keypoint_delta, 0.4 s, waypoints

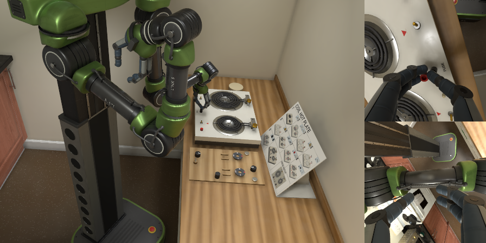R -127 452 797, -41 88 24, 75 47 -47, 40, tips 0 -29 145, 12 28 146, -12 28 146. L 188 1071 1516, 22 97 -14, -84 26 47, 3, tips 0 11 145, 12 -4 145, -12 -14 147. Base. Camera 2049, 4 62 79, 100 -6 0

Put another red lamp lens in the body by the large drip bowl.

R498500499504502498497498502t500499500i500501500m500501500 L461524500614452496602441530t500496498i500499501m500508497 B500501500
